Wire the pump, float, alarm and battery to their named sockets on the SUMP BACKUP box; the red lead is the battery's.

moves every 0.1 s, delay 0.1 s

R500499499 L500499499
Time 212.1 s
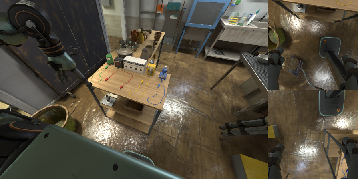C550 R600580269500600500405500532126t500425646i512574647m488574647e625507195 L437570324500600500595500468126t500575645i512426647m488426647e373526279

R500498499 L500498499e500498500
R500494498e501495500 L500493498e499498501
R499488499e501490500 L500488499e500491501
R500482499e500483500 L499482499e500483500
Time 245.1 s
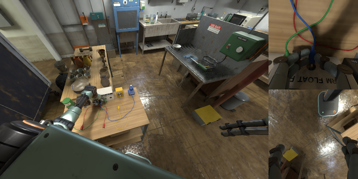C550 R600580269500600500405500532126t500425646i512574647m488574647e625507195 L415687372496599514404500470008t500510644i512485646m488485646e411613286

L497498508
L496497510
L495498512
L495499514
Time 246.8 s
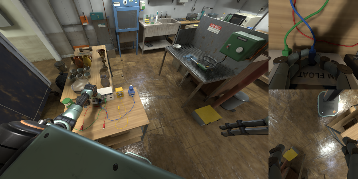C550 R600580269500600500405500532126t500425646i512574647m488574647e625507194 L415687374496599514404500471008t500510644i512485646m488484646e412612287

hold
hold
Lt500469480i500527487m500527487
L500499498t500489495i500510497m500510497
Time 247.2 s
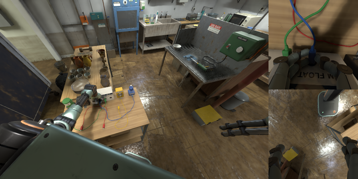C550 R600580269500600500405500532126t500425646i512574647m488574647e625507194 L415687374496599514404500471008t500510644i512485646m488484646e412612287

Lt500501500i500499500m500499500
Lt500502500i500498500m500498500
Lt500503500i500497500m500497500
Lt500503500i500497500m500497500
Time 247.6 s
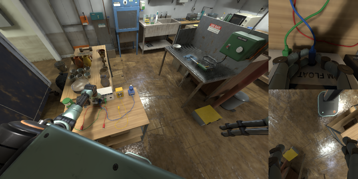C550 R600580269500600500405500532126t500425646i512574647m488574647e625507195 L415687374496599514404500471014t500513644i512482647m488482647e412612288

Lt500510501i500494500m500494500
L500497498i500496500m500494500
L503488491m500496500
L509479483m500499500
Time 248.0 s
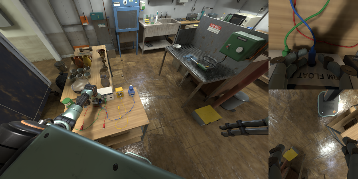C550 R600580269500600500405500532126t500425646i512574647m488574647e625507195 L415686373496599514404500470027t500522645i512477647m488476647e410612286

L523478480m500501500
L537482480t500501500
L546492486500501500500
L552501491499502500500
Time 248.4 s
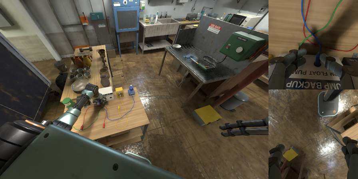C550 R600580269500600500405500532126t500425646i512574647m488574647e625507195 L427678366495599515404500471029t500524645i512477647m488477647e412616280

L553505494
L551506494500501500500
L549511494500502500500
L545516494
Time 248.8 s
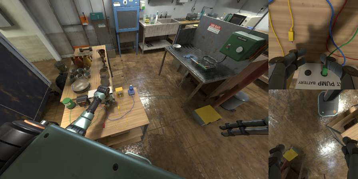C550 R600580269500600500405500532126t500425646i512574647m488574647e625507195 L449681363496599514404500473029t500524645i512477647m488477647e431624278

L535520495
L525520496
L512513498500501499500
L503504500
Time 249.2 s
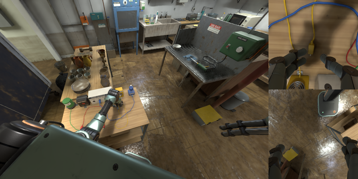C550 R600580269500600500405500532126t500425646i512574647m488574647e625507195 L463689361496599514403499474029t500524645i512477647m488477647e443625277

hold
hold
hold
hold
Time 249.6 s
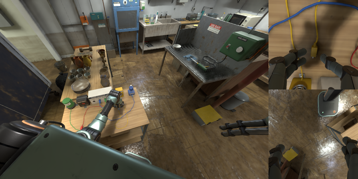C550 R600580269500600500405500532126t500425646i512574647m488574647e625507195 L464690361496599514403500475029t500524645i512477647m488477647e443625277

L497508499500505500500
L496516500500509500500
L497516500500507500500
L498511500
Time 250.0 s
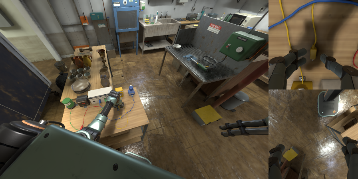C550 R600580269500600500405500532126t500425646i512574647m488574647e625507195 L463694361497599514402500482029t500524645i512477647m488477647e442625278

L499506499
hold
hold
L500500499t500496500i500505500m500504500
L501501499m500505500
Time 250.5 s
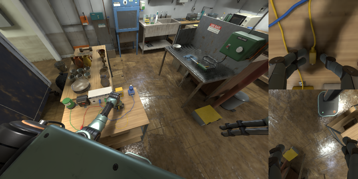C550 R600580269500600500405500532126t500425646i512574647m488574647e625507195 L463697361497599514401500483029t500524645i512477647m488477647e443625278

Lt500495500i500505500m500505500
Lt500495500i500505500m500505500
Lt500496500i500505500m500505500
Lt500496500i500505500m500505500
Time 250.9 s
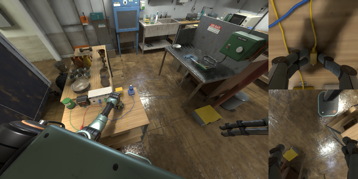C550 R600580269500600500405500532126t500425646i512574647m488574647e625507195 L463697361498599514401500483018t500518645i512483647m488483647e443625278

Lt500496500i500506500m500505500
Lt500500501i500506500m500505500
Lt500492497i500507497m500506497
Lt500475486i500519490m500519490
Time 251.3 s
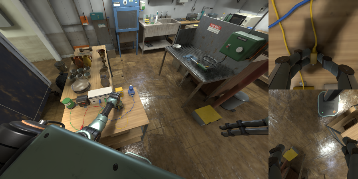C550 R600580269500600500405500532126t500425646i512574647m488574647e625507195 L463697362498599514401500483012t500517646i512487647m488487647e443625278

Lt500461473i500530482m500530483
Lt500459469i500533480m500532481
L497491499m500533481
L494477499t500461471
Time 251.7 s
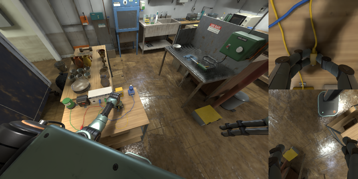C550 R600580269500600500405500532126t500425646i512574647m488574647e625507195 L463696361497599514401500483008t500513644i512488646m488487646e442625277

L486466498t500461472
L475459498500498500500m500533480
L464464496500497500500
L454478496500497500500
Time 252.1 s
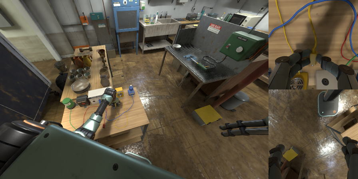C550 R600580269500600500405500532126t500425646i512574647m488574647e625507195 L453681361497599514402500481008t500513644i512488646m488487646e431624276

L446490496499497500500
L443497496499497500500
L443499495500497500500
L445499495500497499500
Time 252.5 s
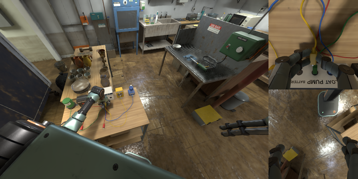C550 R600580269500600500405500532126t500425646i512574647m488574647e625507195 L430678359496599513403500477008t500513644i512488646m488487646e409616275

L444501496500497500500
L447505499500497500500
L456512503
L471520509501499500500
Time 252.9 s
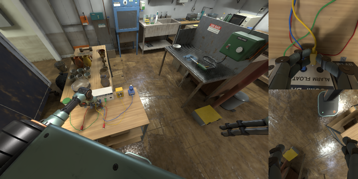C550 R600580269500600500405500532126t500425646i512574647m488574647e625507195 L408681359497599513404500473008t500513644i512488646m488487646e395606276

L486518509
L496509504
L500501500500500501500
hold
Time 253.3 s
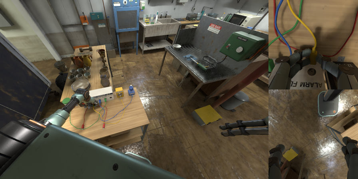C550 R600580269500600500405500532126t500425646i512574647m488574647e625507195 L404686361496599513404500472008t500513644i512488646m488487646e397607277

hold
hold
L498501505501499500500
L497502510501498500500
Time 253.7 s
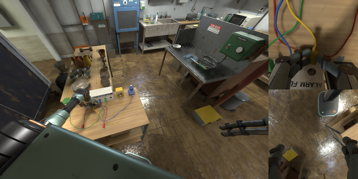C550 R600580269500600500405500532126t500425646i512574647m488574647e625507195 L404687363496599514404500472008t500513644i512488646m488487646e398608278

L498501511t500462473i500534479m500534480
L499500509
L498499508
L497499508501500500500
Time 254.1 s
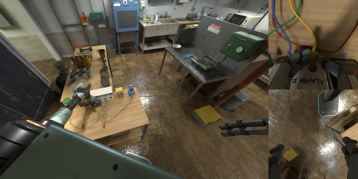C550 R600580269500600500405500532126t500425646i512574647m488574647e625507195 L403687367496599514404500471008t500513644i512488646m488487646e401608282

L497499508
L496499508
L496499510
L495499513
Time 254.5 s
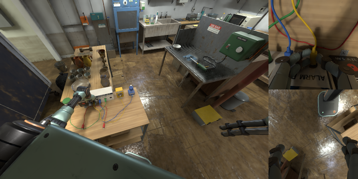C550 R600580269500600500405500532126t500425646i512574647m488574647e625507196 L402687370496599514404500471008t500513644i512488646m488487646e403609286

L494499515
L494499515t500461471i500533480m500533480
L495499515
hold
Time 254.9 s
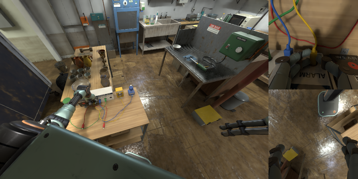C550 R600580270500600500405500532126t500425646i512574647m488574647e624507197 L401687373496599513404500471008t500513644i512488646m488487646e404609290

hold
hold
L497499507
L499499501
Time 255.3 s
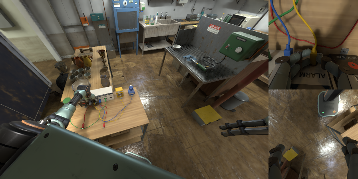C550 R600580270500600500405500532126t500425646i512574647m488574647e624507197 L401687372496599514404500471008t500513644i512488646m488487646e404609289

L500499498
L500499497
hold
hold
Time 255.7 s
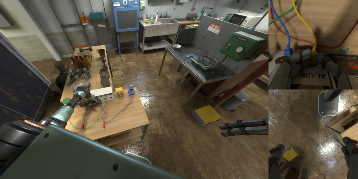C550 R600580269500600500405500532126t500425646i512574647m488574647e625507195 L402687370496599515404500471008t500513644i512488646m488487646e403608284

Lt500469481i500526487m500526487
L500499499t500488495i500510496m500510496
Lt500501500i500499500m500499500
Lt500502500i500498500m500498500
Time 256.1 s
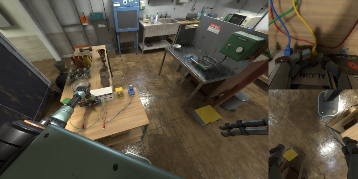C550 R600580269500600500405500532126t500425646i512574647m488574647e625507195 L402687370496599515404500471011t500514644i512486647m488486646e403608284

Lt500503500i500497500m500497500
Lt500503500i500497500m500497500
Lt500508501i500492500m500492500
L500497498t500507501i500493500m500494500
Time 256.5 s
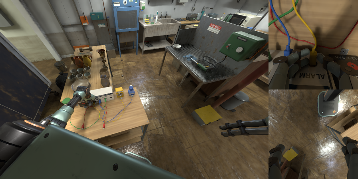C550 R600580269500600500405500532126t500425646i512574647m488574647e625507195 L402687370496599515404500471019t500519644i512482647m488482647e403608284

L501488490t500505501
L502479481500498500500
L501479472500490500500
L498483468500481500500
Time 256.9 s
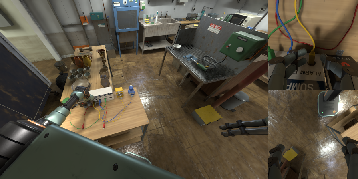C550 R600580269500600500405500532126t500425646i512574647m488574647e625507194 L403681363494599515407500464029t500524645i512477647m488477647e394604277

L496490471500474499500
L496495476499468499500
L495499480499465499500
L495500482500465500500
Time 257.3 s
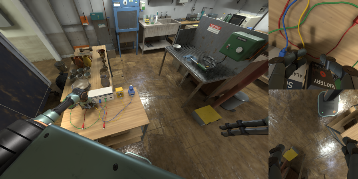C550 R600580269500600500405500532126t500425646i512574647m488574647e625507195 L401678352489599511431500427029t500524645i512477647m488477647e387599272

L495501483500465500500
L494501483500465500500
L494501483500465499500
L495501484500465499500
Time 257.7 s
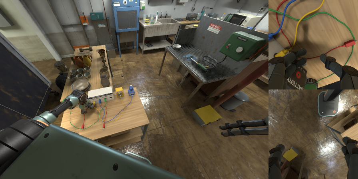C550 R600580269500600500405500532126t500425646i512574647m488574647e625507195 L398679345486599504477501403029t500524645i512477647m488477647e385597270

L495501484500465500500
L495501484500465500500
L494501484500465500500
L495501484500465499500
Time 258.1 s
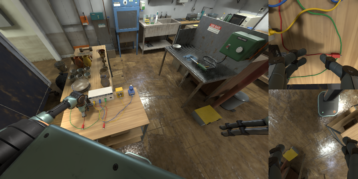C550 R600580269500600500405500532126t500425646i512574647m488574647e625507195 L396680338486599496528501404029t500524645i512477647m488477647e383594269

L495501484500464499500
L494501484500465500500
L494502483500465500500
L494503483500465500500
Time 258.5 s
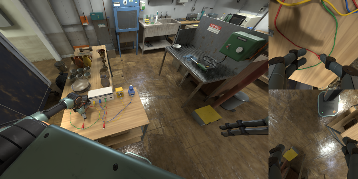C550 R600580269500600500405500532126t500425646i512574647m488574647e625507195 L394681330491599489578500437029t500524645i512477647m488477647e379589268

L494504483500465500500
L494506482500465500500
L493508481500465499500
L493511481500466499500
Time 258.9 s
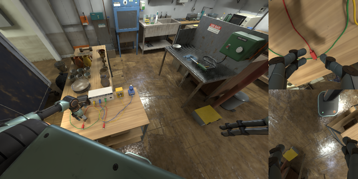C550 R600580269500600500405500532126t500425646i512574647m488574647e625507195 L391684324497599486598500478029t500524645i512477647m488477647e376583267

L494514482500472500500
L495516483500479500500
L497511489501488500500
hold
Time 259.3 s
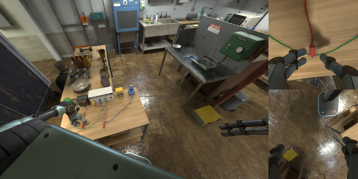C550 R600580269500600500405500532126t500425646i512574647m488574647e625507195 L389690318502599486599500510029t500524645i512477647m488477647e376583264

hold
hold
hold
L499509499499497500500
L499517499499494500500
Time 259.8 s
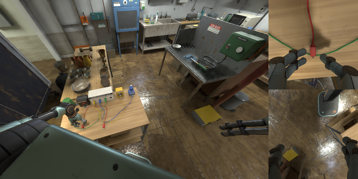C550 R600580269500600500405500532126t500425646i512574647m488574647e625507195 L389691318502599486599500512029t500524645i512477647m488477647e377586263

L500517499
L500511499
L500506499
hold
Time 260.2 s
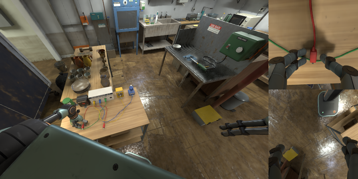C550 R600580269500600500405500532126t500425646i512574647m488574647e625507195 L389697318503599486599500516029t500524645i512477647m488477647e381593261

hold
L499500498t500496500i500504500m500504500
L499501498i500505500m500505500
Lt500495500i500505500m500505500
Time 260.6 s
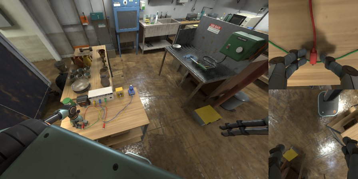C550 R600580269500600500405500532126t500425646i512574647m488574647e625507195 L389697318502599486599500516023t500520645i512480647m488481647e381593261

Lt500495500i500505500m500505500
Lt500496500i500505500m500505500
Lt500496500i500505500m500505500
Lt500495500i500505500m500505500
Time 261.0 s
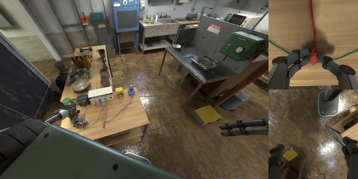C550 R600580269500600500405500532126t500425646i512574647m488574647e625507195 L389697318502599486599500516014t500516645i512484647m488485647e381593261

Lt500501500i500505500m500502500
Lt500499500i500501500
L500500499500500500500t500482492i500513495m500514494
Lt500466479i500525487m500526486
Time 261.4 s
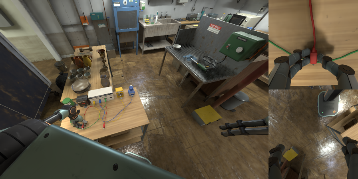C550 R600580269500600500405500532126t500425646i512574647m488574647e625507195 L389697318502599486599500516012t500515646i512486647m488487647e381593261

L500493501500501500500t500458468i500534480m500535479
L499480504500502500500t500460470
L499473507500510500500i500534480m500535479
L499475507500523500500t500462472
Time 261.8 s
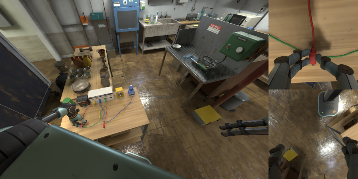C550 R600580269500600500405500532126t500425646i512574647m488574647e625507195 L388691319501599486600500509008t500512644i512486646m488487646e377586264

L499478508500532500500
L498481509500536500500
L498485509500535500500
L498487510500536500500
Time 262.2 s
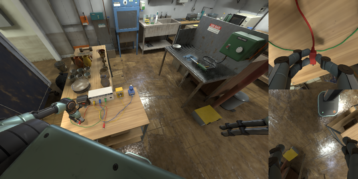C550 R600580269500600500405500532126t500425646i512574647m488574647e625507195 L387683323494599487591501459008t500512644i512486646m488487646e374579268

L498490511499535499500
L497492512499535499500
L497494512500535500500
L497495512501536500500
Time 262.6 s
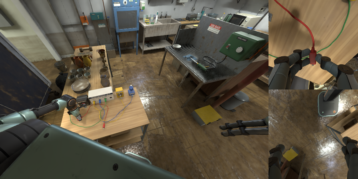C550 R600580269500600500405500532126t500425646i512574647m488574647e625507195 L386679329489599491558499418008t500512644i512486646m488487646e374579270

L498496512501535500500
L498497513500535500500
L497499513500535500500
L496499512500535500500
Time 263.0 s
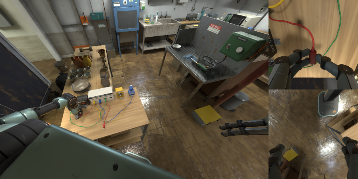C550 R600580269500600500405500532126t500425646i512574647m488574647e625507195 L385679335486599498509499400008t500512644i512486646m488487646e375580270

L497499513500536500500
L497499513500536500500
L496500513500536500500
L496500513500536500500
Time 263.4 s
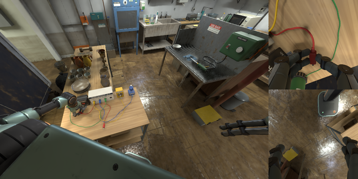C550 R600580269500600500405500532126t500425646i512574647m488574647e625507195 L383679341487599505457499410008t500512644i512486646m488487646e376582270

L497501514501535500500
L496502514501535500500
L496504515500535500500
L496507516500535500500
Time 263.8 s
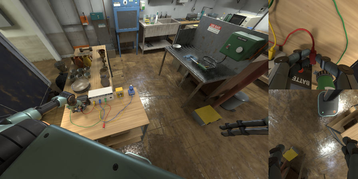C550 R600580269500600500405500532126t500425646i512574647m488574647e625507195 L382680348492599511417500444008t500512644i512486646m488487646e378586271

L495510517500530500500
L495515516500522500500
L497514511500513500500
L499507504
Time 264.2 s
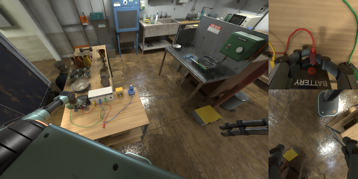C550 R600580269500600500405500532126t500425646i512574647m488574647e625507195 L380686355497599513403500474008t500512644i512486646m488487646e386596275

L500501500
L500499498501500501500
Lt500463473i500535479m500536478
hold
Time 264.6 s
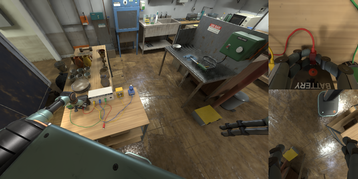C550 R600580269500600500405500532126t500425646i512574647m488574647e625507195 L380687355496599513403500476008t500512644i512486646m488487646e386596275

L499499502
L497500507501500500500
L496500509
L497500508
